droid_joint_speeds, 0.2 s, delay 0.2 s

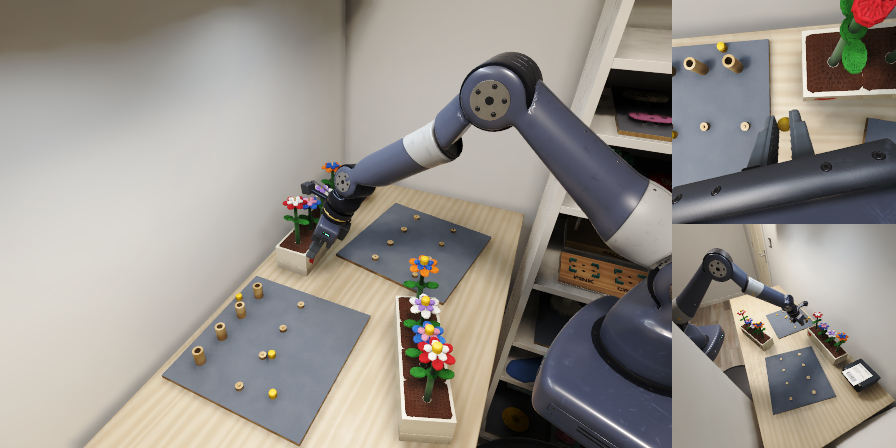R joints -11 64 63 21 30 -40, 695 167 116, 37 25 -90, 58 -82 1, 15. Torso joints 580. Base. Camera 86 654 733, 60 -56 -57, -68 -73 -1

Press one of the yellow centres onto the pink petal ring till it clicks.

[0.24, -0.07, -0.43, -0.23, 0.49, 0.30, 0.95, 0.000, 0.000, 0.000, 0.00]
